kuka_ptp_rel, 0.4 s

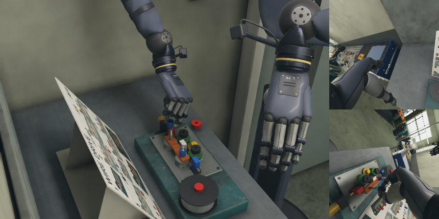R joints 16 99 -87 135 124 21 -106, 252 -323 1029, 36 -18 -92, 46 89 0, 6, tips 15 32 124, 16 60 126, 7 45 62, -10 42 56, -22 42 51. L joints 94 7 -94 101 -123 89 -85, 503 -78 1239, 0 0 -100, -100 0 0, 96, tips 15 12 123, 21 -106 124, 4 -106 125, -13 -107 122, -28 -104 102. Torso joints 930. Camera 1074 -126 1739, -76 -20 -62, -26 97 0

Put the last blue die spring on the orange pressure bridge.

R: PTP_REL {A1 -0.55, A2 -1.43, A3 -0.27, A4 -0.78, A5 0.01, A6 0.84, A7 -0.62}
R: GRIP(0.0)
